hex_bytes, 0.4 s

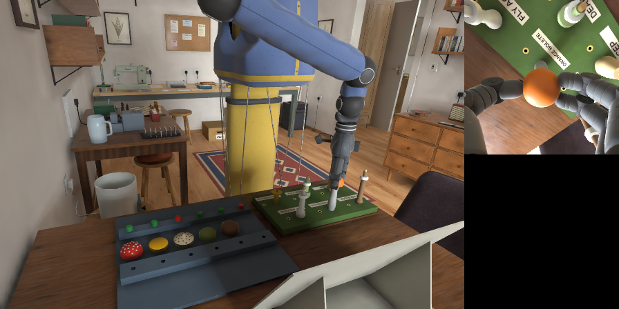R 354 415 829, 0 100 1, 43 -1 90, 39, tips 0 -33 159, 15 29 160, -15 29 160. Base. Camera 1293, 1 36 93, 100 -3 0

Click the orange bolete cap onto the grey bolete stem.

7F97FC861800800800D74800800800800800800800800800800800800
